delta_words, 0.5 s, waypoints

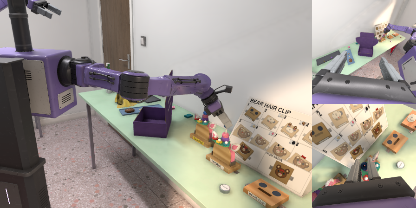R 309 445 997, 61 79 -8, -14 0 -99, 22. L -542 10 1438, 88 47 -4, -12 15 -98, 94. Base. Camera 647, 0 34 94, 100 0 0

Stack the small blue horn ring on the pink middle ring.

R down 4 tipright 1 close 1 L right 0 B500500500
